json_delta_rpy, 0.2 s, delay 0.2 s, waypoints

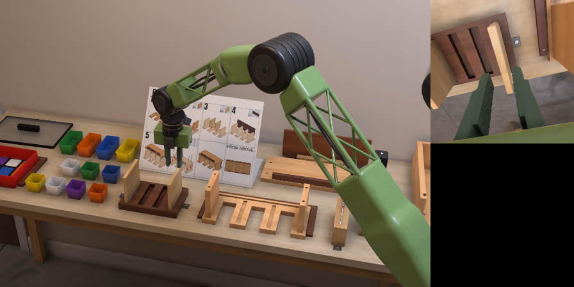R 966 77 156, 0 0 -100, -83 -56 0, 26. Base. Camera -308 1034 1224, 64 -57 -53, -66 -75 1

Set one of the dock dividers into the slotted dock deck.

{"arm": {"position": {"x": -0.5, "y": 1.1, "z": -40.3}, "rotation": {"roll": 0.1, "pitch": 0.0, "yaw": 0.1}}, "base": {"forward": 0.3, "left": 0.2, "turn_left": 0.0}}
